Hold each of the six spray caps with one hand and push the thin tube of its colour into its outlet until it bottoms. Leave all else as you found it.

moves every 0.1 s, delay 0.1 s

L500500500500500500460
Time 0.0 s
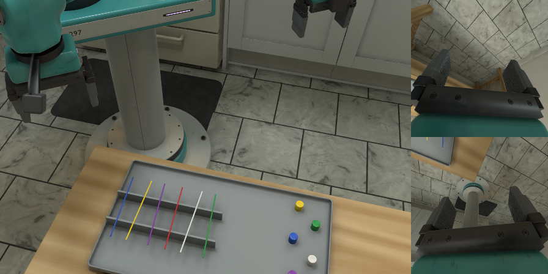C550 R442619367500600499406500466094 L561633440500600499594500534094

L498501496500499500460
L495502489500496500460
L490505478500492500460
L486508466500489500460
L482510458500486500460
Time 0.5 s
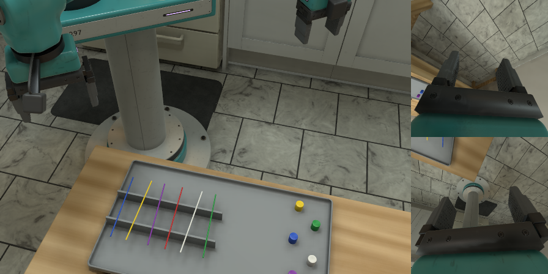C550 R442619367500600500406500466094 L557635431500600499590500544057

L481510457500485500460
L480511456500485500468
L481511455500485500500
L481510455500485500500
L481510456500485500500
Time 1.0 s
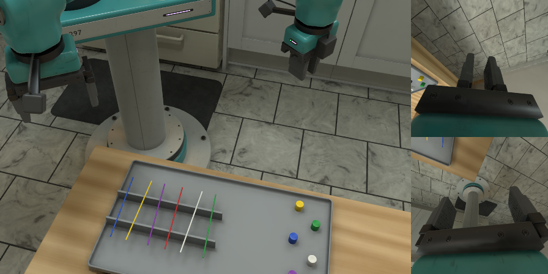C550 R442619367500600499406500466094 L547641407500600500574500567016

L480511456500485500500
L480511456500486500500
L481510456499486500500
L481510456499485500500
L481510456500485500500
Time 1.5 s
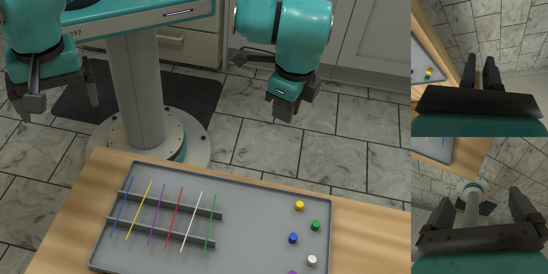C550 R442619367500600499406500466094 L536646383500600500552500585016

L480511455500485500500
L481510456500485500500
L481510457499486500500
L485509465499488500500
L490507475500492500500
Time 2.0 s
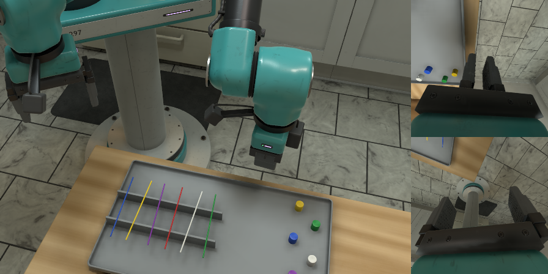C550 R442619367500600499406500466094 L526652360500600500528500596016

L494503486500496500500
hold
hold
hold
L500501500
L500508499
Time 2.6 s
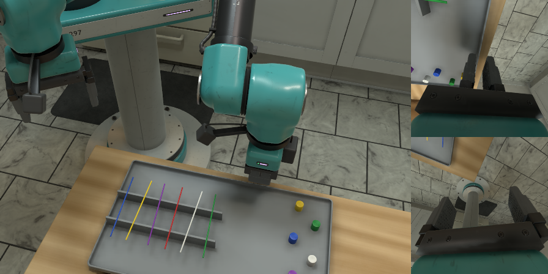C550 R442619367500600500406500466094 L524653357500600500524500597016

L501515499499499500500
L501519500
L500517500
L499512500
L500507500
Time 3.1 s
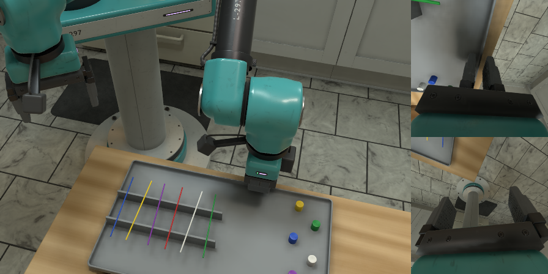C550 R442619367500600500406500466094 L524661357500600499524501597016

hold
hold
hold
L500500500500500499484
hold
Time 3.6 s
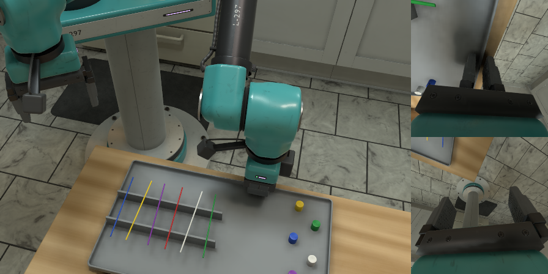C550 R442619367500600500406500466094 L524661357500600499524501597016

hold
hold
hold
hold
L499500501
L499500502500499500500
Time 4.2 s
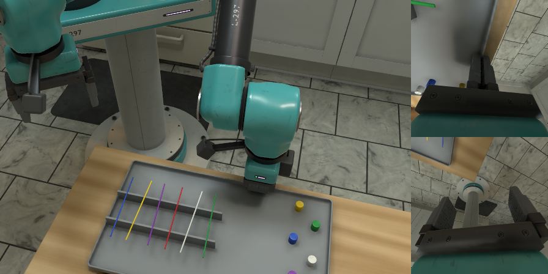C550 R442619367500600500406500466094 L524661357500600499524500597003

L499500504500498500500
L498500507500496500500
L497500510500495500500
L496500513500493500500
L495500514500492500500
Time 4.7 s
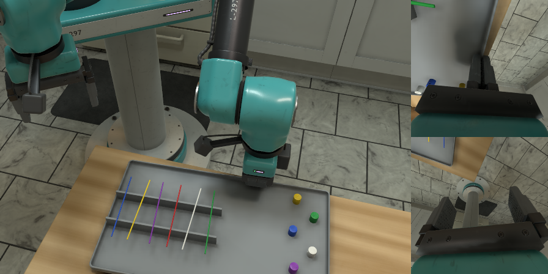C550 R442619367500600500406500466094 L523661361501600499516501599003

L495500515501492501500
L495500515501493501500
L494500515500493501500
L493500514500492500500
L493500514500492500500
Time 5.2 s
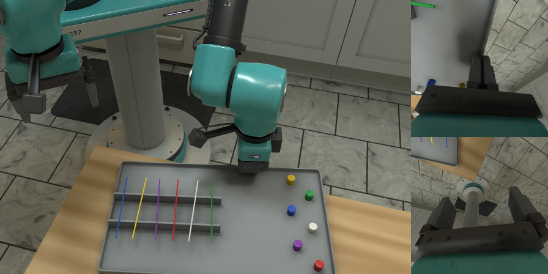C550 R442619367500600500406500466094 L519662369501600499500501600003

L493500514501492500500
L492500514501493500500
L492500513500493500500
L492500513500493500500
L492500512500493500500
